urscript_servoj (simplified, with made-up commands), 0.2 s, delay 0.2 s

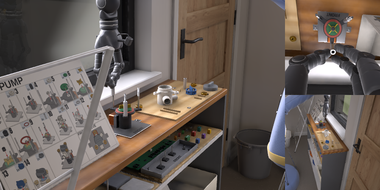R joints 123 0 -110 92 -67 34 90, 698 210 1020, -3 2 -100, -5 100 2, 2, tips 0 -14 176, 15 13 178, -15 8 177. Torso joints 579. Camera -175 1274 1427, 54 -78 -32, -82 -57 0
servoj([2.1438, -0.0016, -1.9278, 1.5999, -1.1690, 0.5897, 1.5698])
rq_move(251)
set_thumb([0.000, -0.014, 0.176])
set_index([0.015, 0.013, 0.178])
set_middle([-0.015, 0.008, 0.177])
set_torso([0.579])

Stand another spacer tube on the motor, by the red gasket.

servoj([2.0972, -0.0015, -1.9371, 1.6162, -1.1521, 0.5359, 1.5853])
rq_move(255)
set_thumb([0.000, -0.011, 0.175])
set_index([0.015, 0.009, 0.176])
set_middle([-0.015, 0.008, 0.176])
